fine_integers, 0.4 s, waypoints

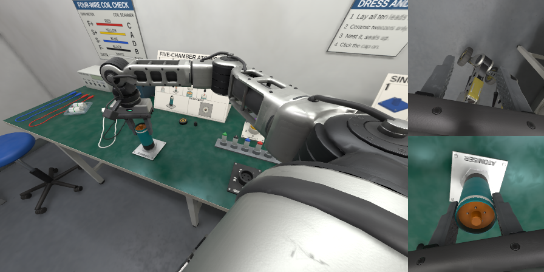R 525 -156 101, 0 -1 -100, 67 74 0, 44. L 332 333 211, -1 0 -100, 42 -91 0, 57. Base. Head -44 44. Camera 99 -57 438, 52 -50 -70, -70 -72 0
52531,-15551,10115,11247,29294,-85,4432,33158,33257,21070,-30660,-6839,93,5744,0,0,0,-7695,7686

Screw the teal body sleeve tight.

52541,-15525,10159,22671,21705,-1,3630,33181,33281,21111,-30662,-6842,96,5744,2,-4,2,-7672,7688
